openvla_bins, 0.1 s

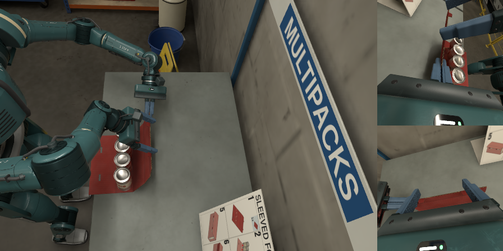R -121 33 957, 65 32 69, 10 86 -50, 104. L -146 -25 1047, -7 100 6, -96 -5 -28, 1. Base. Camera 1878, 9 -51 -86

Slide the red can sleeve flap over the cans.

130 133 137 127 117 135 241 128 128 128 128 128 128 1 128 128 128
